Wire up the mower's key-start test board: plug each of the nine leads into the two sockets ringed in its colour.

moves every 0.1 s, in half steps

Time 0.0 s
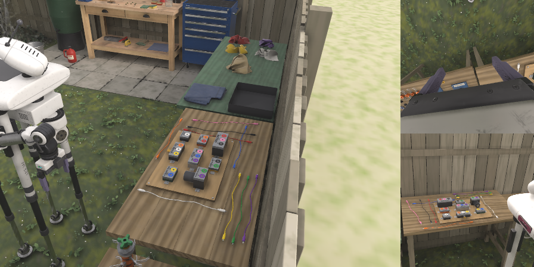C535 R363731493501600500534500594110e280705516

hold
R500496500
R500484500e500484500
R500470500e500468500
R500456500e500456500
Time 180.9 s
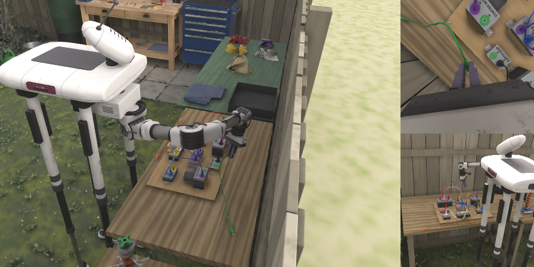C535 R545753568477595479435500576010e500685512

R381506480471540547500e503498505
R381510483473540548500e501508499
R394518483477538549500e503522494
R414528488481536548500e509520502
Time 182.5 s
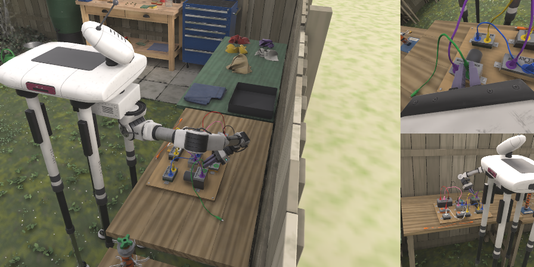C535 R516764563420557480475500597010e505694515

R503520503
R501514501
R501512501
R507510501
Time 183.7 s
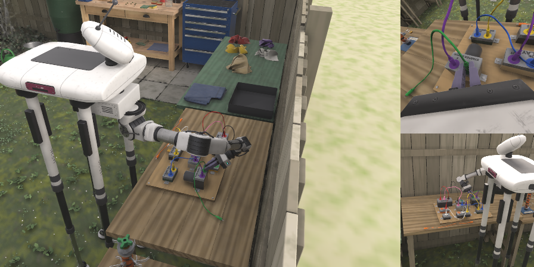C535 R517770563419554479475500597010e507699518

hold
hold
R500508500
R500498500e496482496
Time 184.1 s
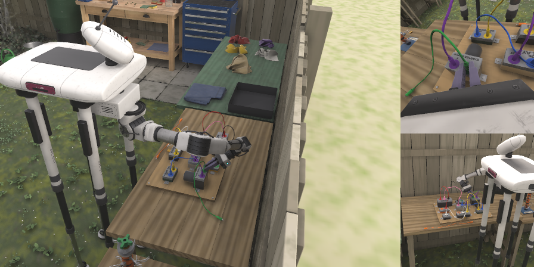C535 R517770563419554479475500597010e507699518

R500496500e494482495
hold
hold
R503496500500500500516
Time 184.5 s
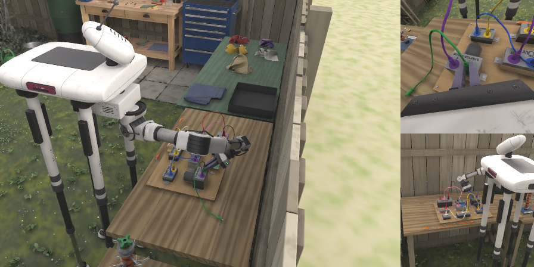C535 R517770563420557480475500597010e506697517

hold
hold
hold
hold
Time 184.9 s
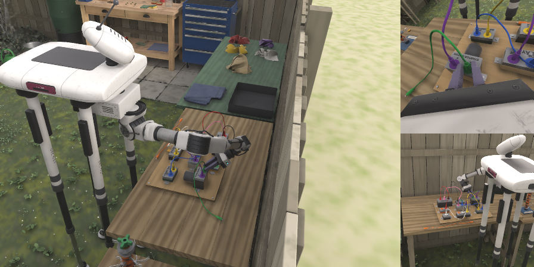C535 R517769563420557480475500597026e506697517

R500500500
R507494501501500496500
R522484506504500487500
R537476509506500478500
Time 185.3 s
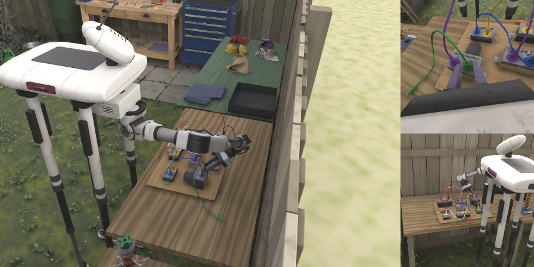C535 R519768564422560480475500597026e506695517

R543472512507500471500
R535472509508500467500
R517470505509500463500
R506470500509500460500e454442462
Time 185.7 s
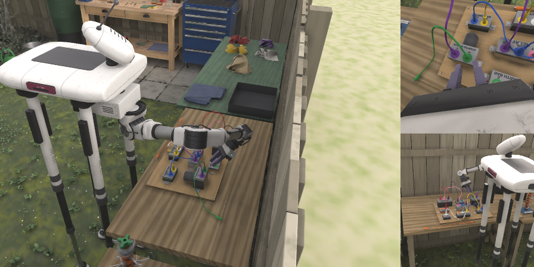C535 R526762566437576484475500597026e502688514

R503474500510500458500e448448456
R501478501510500458500e448474451
R501480501510500458500e444496442
R501480501510500458500e446514441
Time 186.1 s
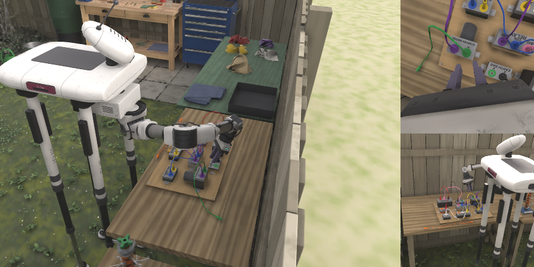C535 R526757566463592490475500597026e491681504

R501478501510500458500e443510444
R502480491508500467500e448500456
R504484474e459490471
R507488453502504491500
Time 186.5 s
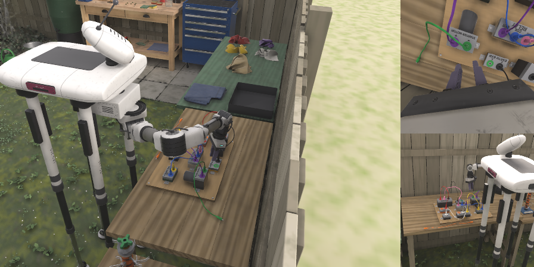C535 R526753564484599495475501597026e481681495

R510494429504512490500
R512496406503522481500
R513498386503530476500e395500446
R516498377503532470500e385502451
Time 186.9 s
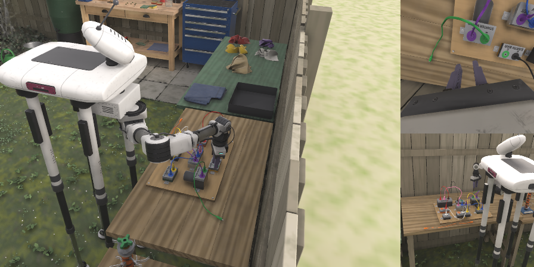C535 R529752546496600499488500599026e466682485

R516500374501534469500e386506460
R516508377498534469500e395512468
R516520377495534469500e407518476
R515544387495534469500e421528480
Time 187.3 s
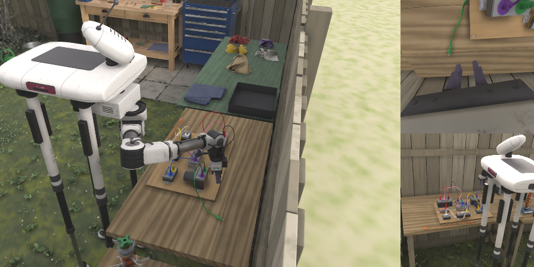C535 R532752523514599498509500600026e444684478

R514570403493534469500e438542482
R510594426491534471500e458554484
R507610453488534471500
R504610474488534471500
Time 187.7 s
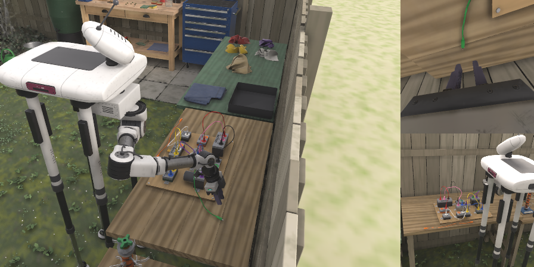C535 R535770503535593486536501593026e435694474

R502596491486534471500
R501572499486532474500
R502550504487526478500
R500530503491518486500e514542502
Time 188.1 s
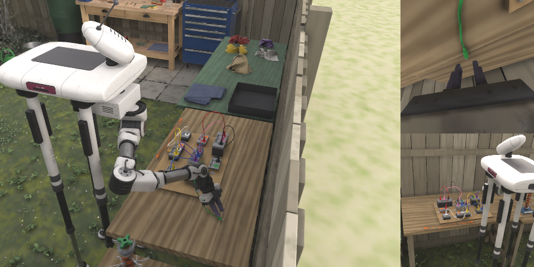C535 R536785502545584471554500584026e435711473

R499514501e511516502
Re504504501
R500500500499500499500
hold
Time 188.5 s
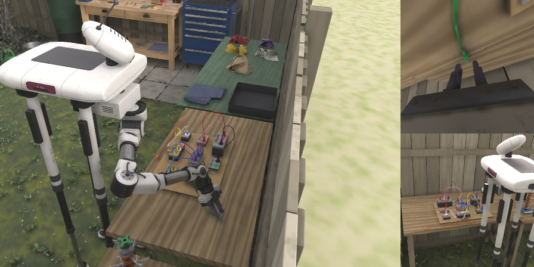C535 R535788502547581465559500581026e436714473

R500500500500500500500
R500508500
R499524501501502501500e507510501
R499534501
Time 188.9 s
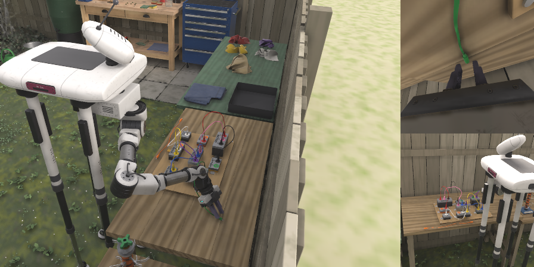C535 R535790502547581465559500581026e436715473

R500526500
R500514500500500500474
R500506500
hold
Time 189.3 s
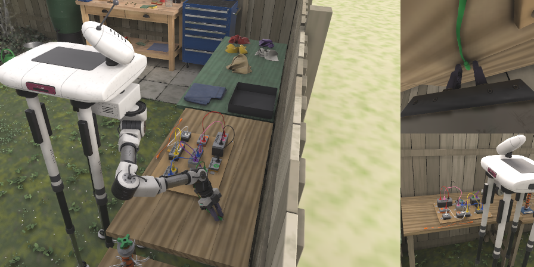C535 R535794502547581465559500580026e437717473

hold
hold
hold
R500490500
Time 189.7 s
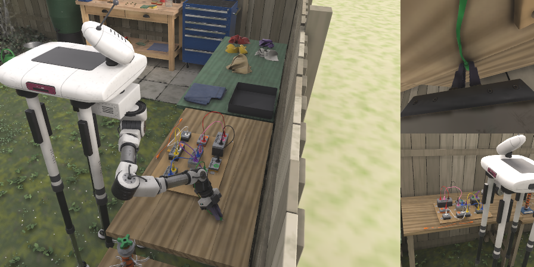C535 R535794502547581465559500580010e437717473

R500472500
R499448507504500504500
R498428517509498514500
R501422538518498524500
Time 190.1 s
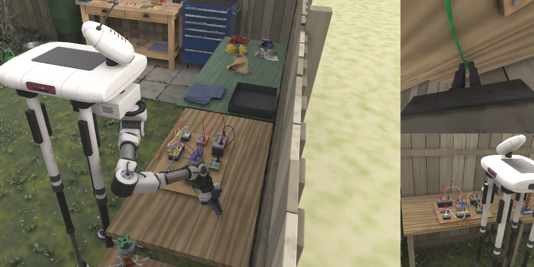C535 R535785503544584468559500581010e437711473

R501430571526498534500e561430509
R501448598531498541500
R501468613532496545500
R498486619534496546500
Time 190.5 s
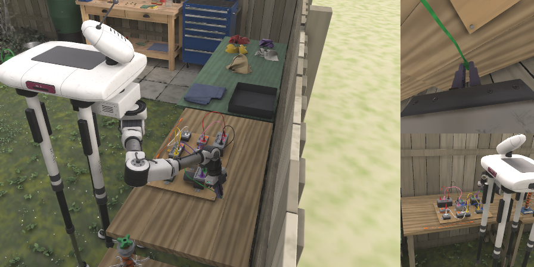C535 R535773521520597486558500582010e451702476

R500494620534496546500e601514531
R500498620532496548500
R500500620531496546500
R500500620531496546500
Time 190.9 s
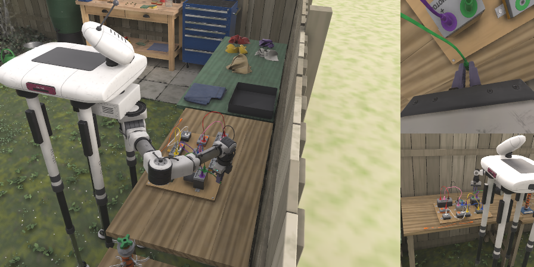C535 R535772543491599506555500583010e472706484

R498500619532498545500e588548555
R498500619531498546500e587548562
R498502619531498546500e582550568
R501504610531496546500
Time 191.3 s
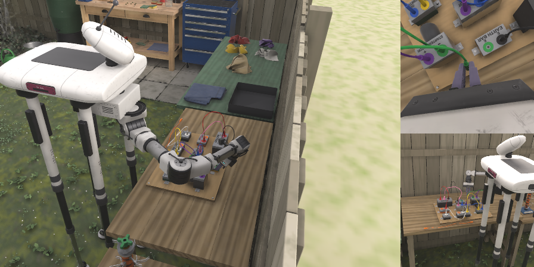C535 R534773571456585528553500585010e490717496

R501500592529496545500
R498506568526498540500
R498510547520500531500
R500508527514500520500
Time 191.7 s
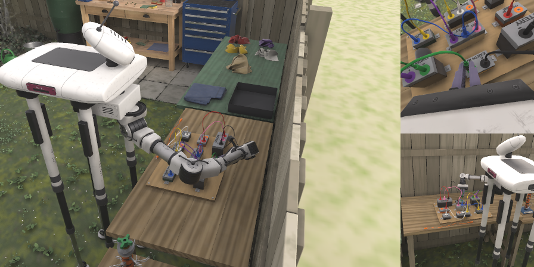C535 R534773586434563541552499585010e499728509

hold
hold
R500500500500500500500
hold
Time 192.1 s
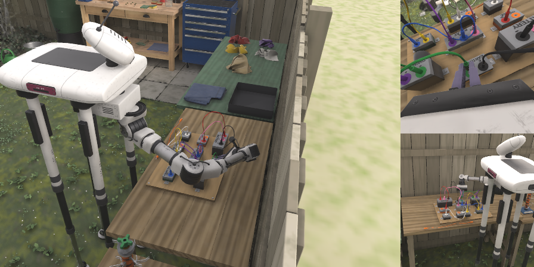C535 R534774587431559542552499586010e500730510

R500502500
hold
R499502499
R499514499
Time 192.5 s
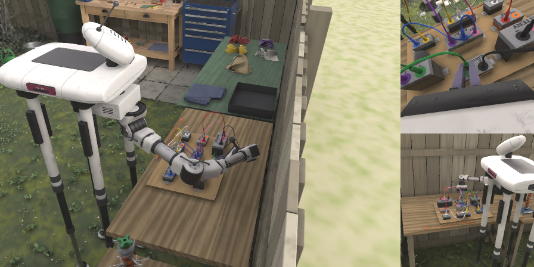C535 R534774587431559542552499586010e500730510

R497526500
R499528501
R500520500
R501514499
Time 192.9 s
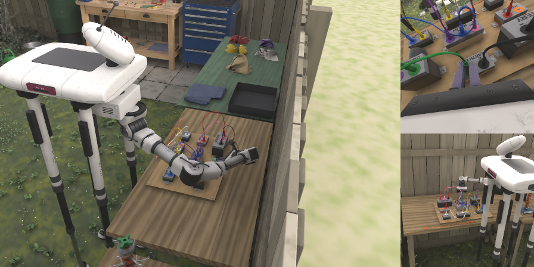C535 R533779587431559542552499586010e500733511

R500514500
R499518501
R499524501
R499526501
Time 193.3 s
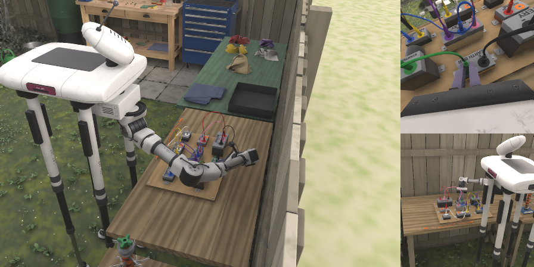C535 R534781587431559543552499586010e500734512

R499524501
R499522501
hold
hold
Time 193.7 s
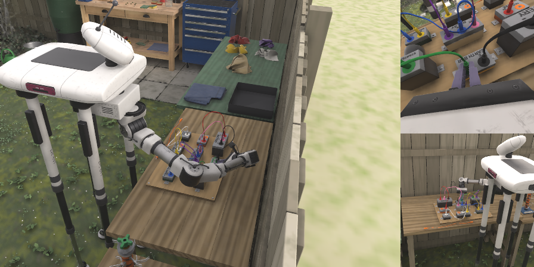C535 R534782587430557543552499586010e500735512

R499510501
R500500500
R500496500
hold
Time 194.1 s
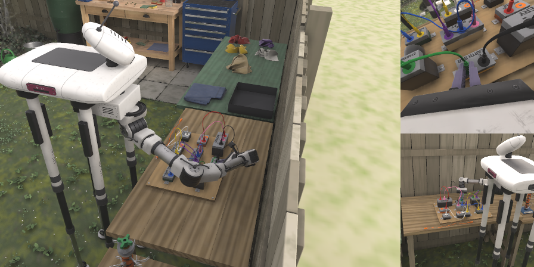C535 R534782587431559542552499586010e500735512

hold
R500496500500500500521
hold
hold
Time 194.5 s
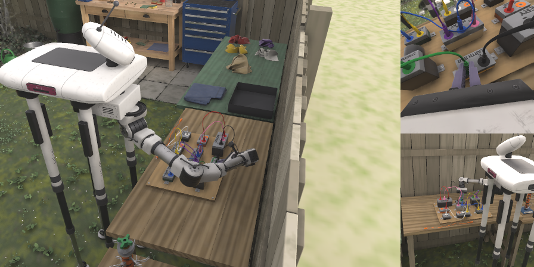C535 R534782587431559542552499586010e500734511

hold
hold
hold
R507496495e506490503
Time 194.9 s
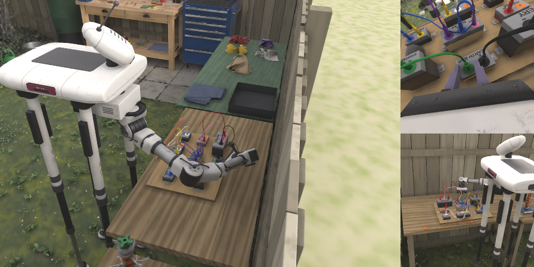C535 R534781587431559542552499586031e500734511

R519484488
R531474480
R536470478
R530462481495500493500
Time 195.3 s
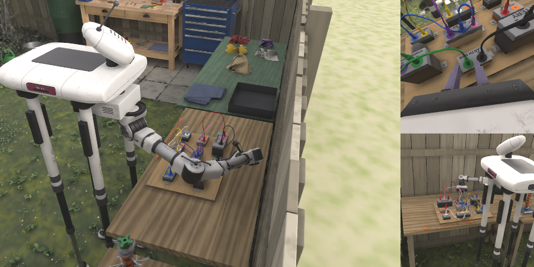C535 R538777584431559542552499586031e502731513

R515448489486500480500
R504440498478500467500e494426471
R500442500477500463500
R500450500477500463500
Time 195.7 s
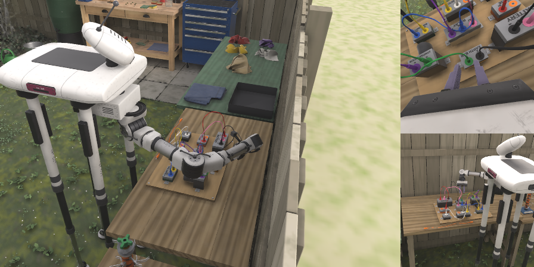C535 R541765583444576534552500586031e501718508

R501456499478500464500
R501456499478498464500
R501458499477500463500
R503458500478500462500e484430488
